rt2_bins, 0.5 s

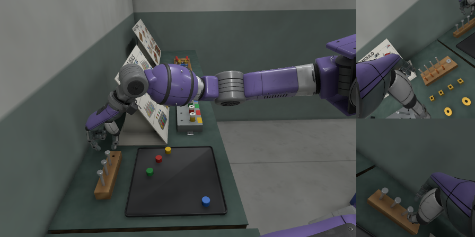R 744 -166 107, 0 0 -100, 99 11 0, 17, tips 15 25 124, 15 70 126, 6 44 74, -10 40 66. L 430 238 232, 0 0 -100, -100 0 0, 96, tips 15 12 123, 21 -106 124, 4 -106 125, -13 -107 122. Base. Camera 528 326 516, 0 -84 -54, -100 1 -1

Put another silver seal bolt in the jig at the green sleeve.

0 128 128 120 128 128 128 232 128 132 128 129 123 128 128 128 128 128 128 128 128 128 128 128 128 128 0 128 128 128 128 128 128 128 128 128 128 128 128 128 128 128
